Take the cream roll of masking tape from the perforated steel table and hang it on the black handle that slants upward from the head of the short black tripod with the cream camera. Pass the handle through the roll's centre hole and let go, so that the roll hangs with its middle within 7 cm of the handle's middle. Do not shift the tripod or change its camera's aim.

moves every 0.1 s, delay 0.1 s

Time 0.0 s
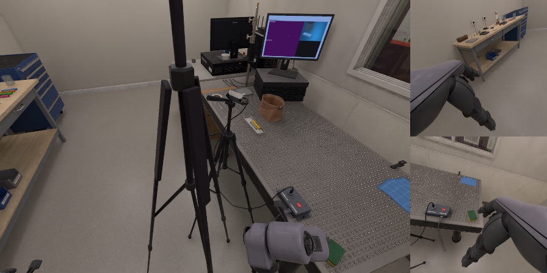C539 R568650313500594534600500501096t515488623i526605624m505606625r484606622l460602603e544661237 L366671291494594534598512484096t515512623i526395624m505394625r484394622l460398603e427658202

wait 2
Rr501490501l500498501
Rr504458494l505476507
Rr505437467l511447495
Rr504448447l512439467
Rr501477457l507461453
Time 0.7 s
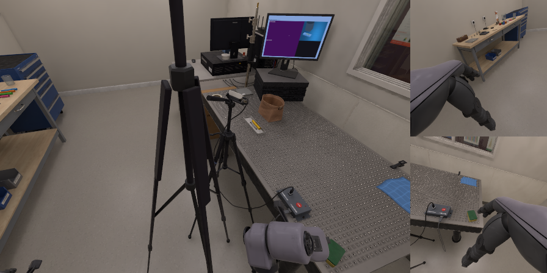C539 R568650313500594534600500501096t515488623i526605624m505606625r488563614l466575610e544661237 L366671291494594534598512484096t515512623i526395624m505394625r484394622l460398603e427658202

Rr500496479l502489465
Rr500499493l499502485
Rr500500495l500501494
Rr500501496 B498503502
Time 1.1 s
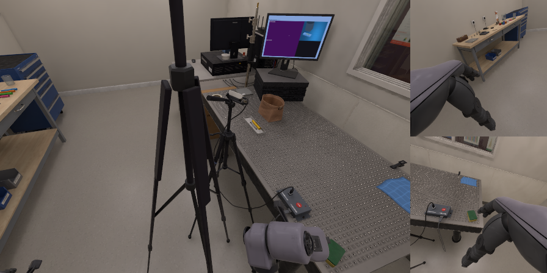C539 R568650313500594534600500501096t515488623i526605624m505606625r489539570l473537563e544661237 L366671291494594534598512484096t515512623i526395624m505394625r484394622l460398603e427658202

B492509506
B485518512
B477528517
B470536522
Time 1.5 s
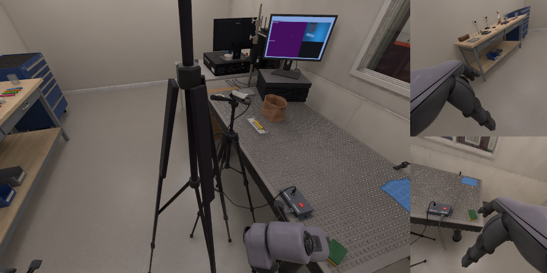C539 R568650313500594534600500501096t515488623i526605624m505606625r489540566l473537560e544661237 L367671292494594534598512484096t515512623i526395624m505394625r484394622l460398603e427658202

B465542527
B460547531
B458549532
B457550532
